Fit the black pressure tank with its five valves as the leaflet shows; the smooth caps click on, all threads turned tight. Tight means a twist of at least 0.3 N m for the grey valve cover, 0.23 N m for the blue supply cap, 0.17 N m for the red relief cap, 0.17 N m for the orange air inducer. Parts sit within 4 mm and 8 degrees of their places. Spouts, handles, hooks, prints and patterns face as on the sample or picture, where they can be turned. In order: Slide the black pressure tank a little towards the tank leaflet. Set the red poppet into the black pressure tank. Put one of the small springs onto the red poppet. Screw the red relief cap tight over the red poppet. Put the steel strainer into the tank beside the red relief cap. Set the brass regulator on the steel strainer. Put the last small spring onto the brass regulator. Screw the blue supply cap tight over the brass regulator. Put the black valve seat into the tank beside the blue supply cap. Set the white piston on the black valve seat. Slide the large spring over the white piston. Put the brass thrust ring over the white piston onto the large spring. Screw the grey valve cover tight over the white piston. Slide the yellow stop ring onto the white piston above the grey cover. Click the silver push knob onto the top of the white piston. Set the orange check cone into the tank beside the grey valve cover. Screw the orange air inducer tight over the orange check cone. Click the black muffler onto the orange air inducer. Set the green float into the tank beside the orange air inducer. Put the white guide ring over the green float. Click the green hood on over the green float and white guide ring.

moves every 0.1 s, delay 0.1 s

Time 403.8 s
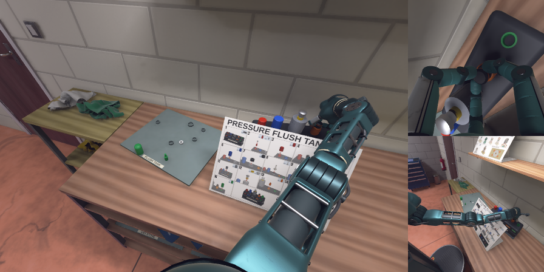C544 R616616394512587549478550416014t500493645i517510651m483510651e558583305

Rt500513492i466480474
hold
Rt500510494i473485482m527485482
Rt500504497i490494495m510494495
Rt500500499i500500501m500500501
R500499499500501500500t500499500i501500500m499500500
Rt500498500i501500500m499501500
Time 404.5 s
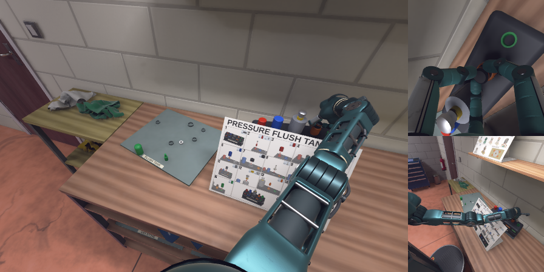C544 R616616394512587548479550416017t500492646i518511652m482510651e558583305

Rt500498500i501501499m499501499
R500500500500501500500t500492501i503502499m497502499
Rt500488504i505503500m495503500
Rt500487505m495503501
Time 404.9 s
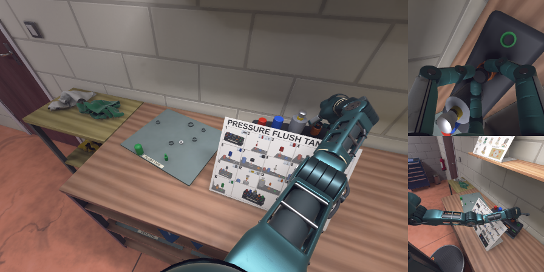C544 R617616394513587548477550416023t500488646i520512651m480512651e558583305

Rt500490504i502501501m498501501
R499497500500501500500t500494503
R499487500t500496502
R497476500500500500500
